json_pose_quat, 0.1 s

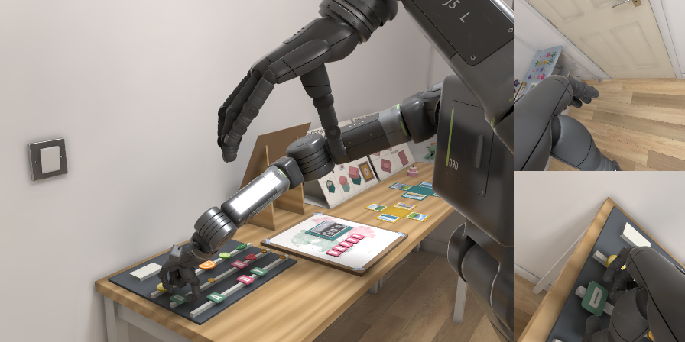R 605 -216 22, -1 0 -100, 77 -64 -1, 31, tips 15 15 107, 16 78 108, 6 44 74, -10 40 66, -21 39 60. L 419 286 494, 0 0 -100, -100 0 0, 96, tips 15 12 123, 21 -106 124, 4 -106 125, -13 -107 122, -28 -104 102. Base. Camera 473 798 609, -4 -96 -27, -100 5 0
{"right": {"position": [0.605, -0.216, 0.022], "rotation": [0.002, -0.905, -0.425, 0.003], "gripper": 0.031, "thumb": [0.015, 0.015, 0.107], "index": [0.016, 0.078, 0.108], "middle": [0.006, 0.044, 0.074], "ring": [-0.010, 0.040, 0.066], "little": [-0.021, 0.039, 0.060]}, "left": {"position": [0.419, 0.286, 0.494], "rotation": [0.001, 0.707, -0.707, 0.000], "gripper": 0.096, "thumb": [0.015, 0.012, 0.123], "index": [0.021, -0.106, 0.124], "middle": [0.004, -0.106, 0.125], "ring": [-0.013, -0.107, 0.122], "little": [-0.028, -0.104, 0.102]}, "base": [0.000, 0.000, 0.000]}

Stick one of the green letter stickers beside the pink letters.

{"right": {"position": [0.606, -0.219, 0.015], "gripper": 0.023, "thumb": [0.016, 0.020, 0.106], "index": [0.017, 0.073, 0.107]}}
